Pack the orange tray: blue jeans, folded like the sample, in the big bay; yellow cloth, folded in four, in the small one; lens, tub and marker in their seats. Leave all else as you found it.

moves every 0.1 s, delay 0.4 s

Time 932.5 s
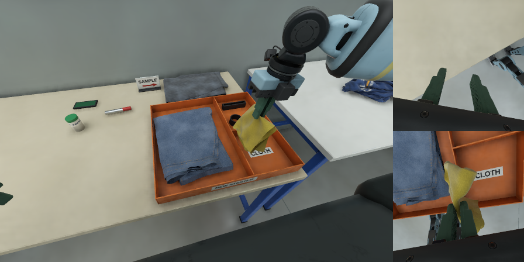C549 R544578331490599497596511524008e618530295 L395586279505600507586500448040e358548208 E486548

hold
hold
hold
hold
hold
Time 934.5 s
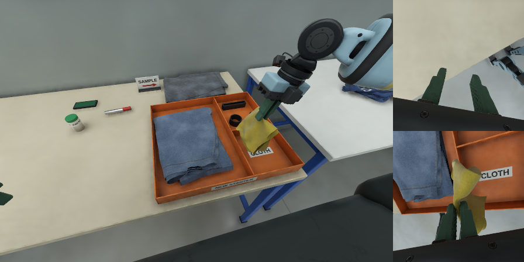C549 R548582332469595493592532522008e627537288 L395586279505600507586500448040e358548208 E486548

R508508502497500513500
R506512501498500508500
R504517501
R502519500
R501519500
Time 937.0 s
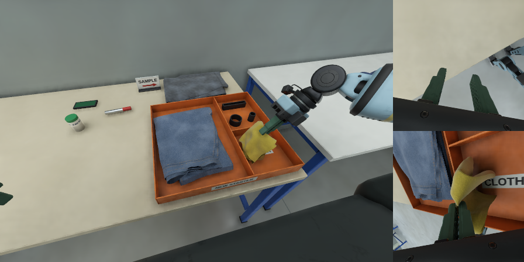C549 R555599333443581487579559518004e633546280 L395586279505600507586500448040e358548208 E486548

hold
R508506502500500502500
R516512504499500504500
R521514505499500505500
R520513505499500504500
R517513504499500503500e502500497
R514512503
R513512503
R513513503
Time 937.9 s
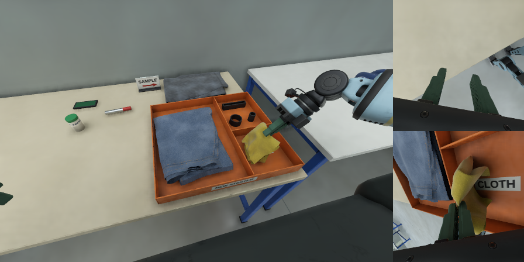C549 R561604335439578486576563518004e634548277 L395586279505600507586500448040e358548208 E486548

R513513503
R513512503500500499500
R511513503501500496500
R508514502502500493500
R506514501502500492500
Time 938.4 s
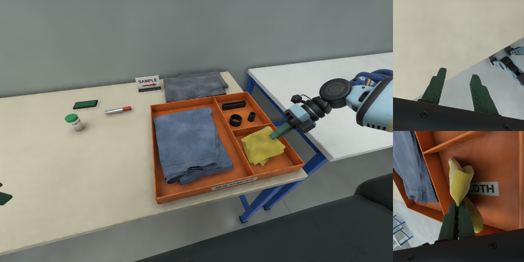C549 R569611337437576485574565517004e635548277 L395586279505600507586500448040e358548208 E486548

R506513501502500492500
R504509501
hold
hold
hold
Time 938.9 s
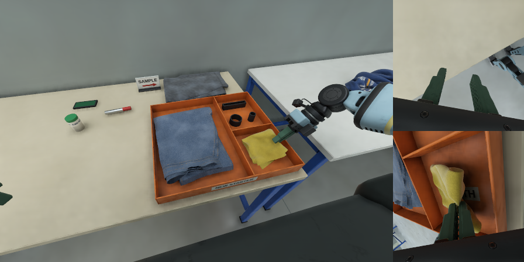C549 R574618338445582487580557519004e634549278 L395586279504600507586500448040e358548208 E486548

R501503501501500497500
R503507501501500494500
R503509501501500493500
R502508501502500493500
R501507500502500494500
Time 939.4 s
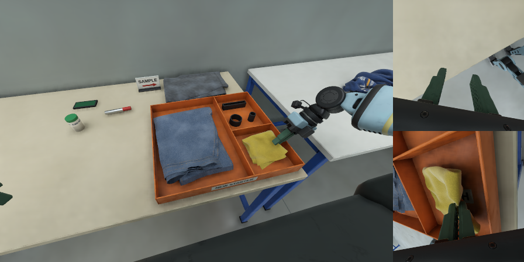C549 R575620338448585488582553520004e634549278 L395586279504600507586500448040e358548208 E486548

R501506500501501496500
R500506500501500496500
R499506499501500496500
R499506500501500496500
R500505500500500497500
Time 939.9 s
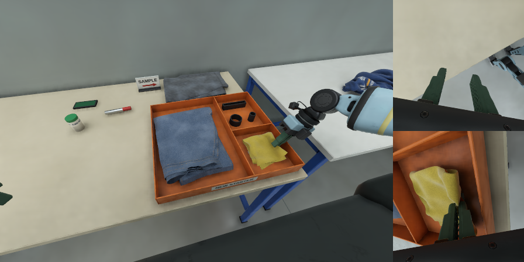C549 R576624338458590490588543521004e633549279 L395586279505600507586500448040e358548208 E486548

R500503500500500498500
hold
hold
R500500500500500500506
hold
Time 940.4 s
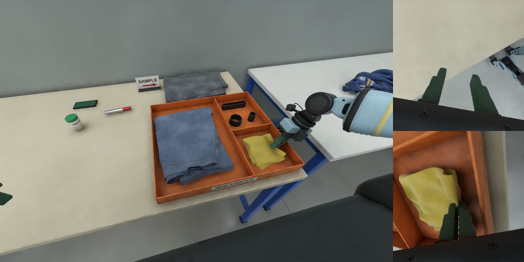C549 R575626338463593491590538521004e633549280 L395586279505600507586500448040e358548208 E486548

hold
hold
hold
hold
hold
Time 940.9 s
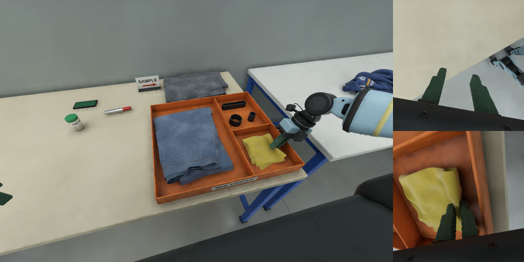C549 R575626338464593491590537521010e633549280 L395586279505600507586500448040e358548208 E486548

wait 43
R500500500500500500509
hold
hold
hold
hold
hold
hold
hold
hold
R502496500
R503491500
R504489501
R504488501
R506485502
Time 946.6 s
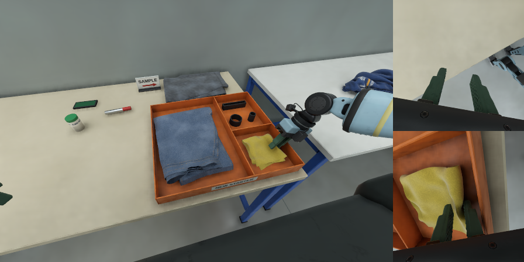C549 R576626338464593491590537521019e633549280 L395586279505600507586500448040e358548208 E486548

R508481502
R509479502
R507478501500500500506e503491496
R502474501502500497500
R496470501503501494505
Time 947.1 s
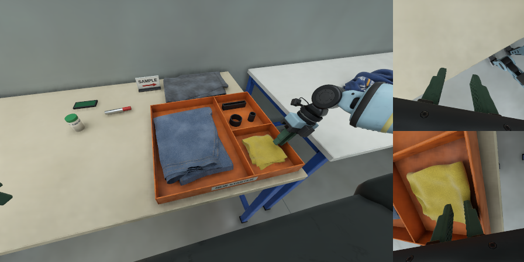C549 R579618339464593491590537521019e634548277 L395586279505600507586500448040e358548208 E486548

R493469500503501492500
R492469500504501492500
R488472499504500493500
R484474497504500493504
R481475496504500493500
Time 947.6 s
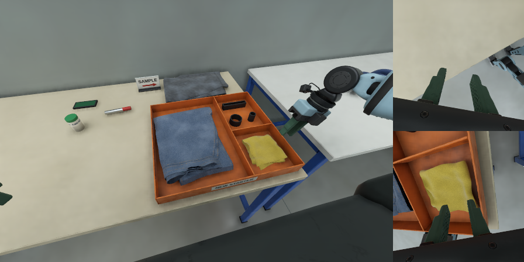C549 R579604339471595495593530522030e635543276 L395586279504600507586500448040e358548208 E486548

R480475496504501493500
R481476496503501493500
R482478497503500494500
R489486498502500496500
R496495499
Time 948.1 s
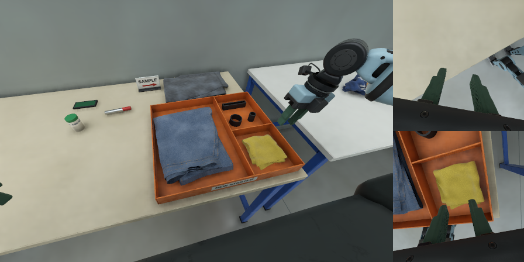C549 R571589338484599504596515522034e633539280 L395586279504600507586500448040e358548208 E486548

hold
hold
B501500499
B507502492
B520504479
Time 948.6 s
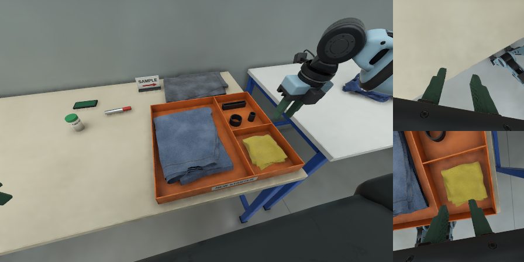C549 R566583337490599506597508522034e630537283 L395586279504600507586500448040e358548208 E486548

B534505465
B546507452
B555508443
B560508438
B561508437
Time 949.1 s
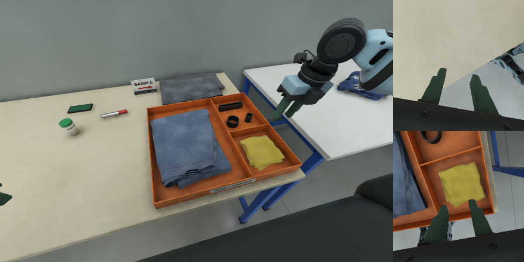C549 R566583337490599507597509522034e630537285 L395585279504600508586500448040e358548209 E486548

B557507440
B550507447
B540506458
B528504471
B514502485
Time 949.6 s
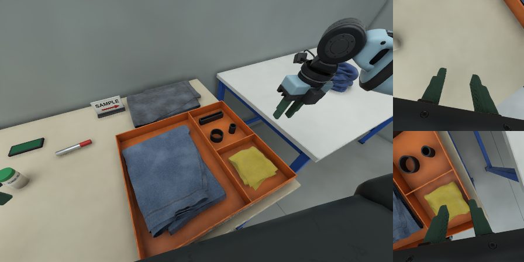C549 R566583337490599506597509522034e630537283 L395586279505600507586500448040e358548207 E486548

hold
hold
hold
hold
hold
